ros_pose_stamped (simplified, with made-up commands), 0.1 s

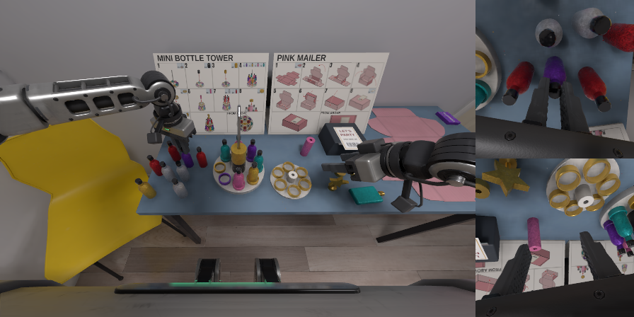R 365 -267 144, 55 28 -79, -45 89 0, 61. L 459 180 91, 0 0 -100, 39 92 0, 15. Base. Head 0 53. Camera 114 0 490, 61 0 -80, 0 -100 0
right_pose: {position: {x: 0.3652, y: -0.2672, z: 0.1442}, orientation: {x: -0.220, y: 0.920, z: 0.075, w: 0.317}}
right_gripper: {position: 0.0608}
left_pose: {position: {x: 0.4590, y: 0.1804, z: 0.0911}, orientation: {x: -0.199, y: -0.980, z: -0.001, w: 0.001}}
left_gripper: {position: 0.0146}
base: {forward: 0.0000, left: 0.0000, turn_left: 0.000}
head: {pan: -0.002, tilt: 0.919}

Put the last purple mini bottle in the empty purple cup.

left_pose: {position: {x: 0.4590, y: 0.1805, z: 0.0971}, orientation: {x: -0.198, y: -0.980, z: 0.000, w: 0.001}}
left_gripper: {position: 0.0087}
